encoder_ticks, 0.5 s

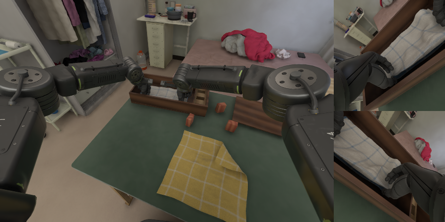R joints 98 8 -115 68 76 -62 77, 639 -14 27, -12 2 -99, 98 -17 -12, 21, tips 13 23 105, 20 56 105, 6 56 105, -8 34 55, -18 33 50. L joints 95 30 -110 69 83 -50 36, 668 166 28, -12 2 -99, -98 17 12, 20, tips 13 -23 104, 20 -55 105, 5 -56 105, -8 -34 56, -18 -33 50. Torso joints 567. Base. Camera 135 8 478, 69 6 -72, 9 -100 0
3166,2140,743,2818,2912,1348,2928,21,13,23,105,20,56,105,6,56,105,-8,34,55,-18,33,50,3133,2388,801,2838,2988,1479,2459,20,13,-23,104,20,-55,105,5,-56,105,-8,-34,56,-18,-33,50,567,0,0,2048

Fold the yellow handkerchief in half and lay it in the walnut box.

3182,2147,752,2828,2921,1334,2922,21,13,23,104,20,57,105,5,56,105,-8,34,55,-17,33,49,3224,2418,836,2931,2998,1380,2504,25,13,-20,104,20,-59,105,5,-59,105,-8,-34,56,-17,-33,49,567,0,0,2048
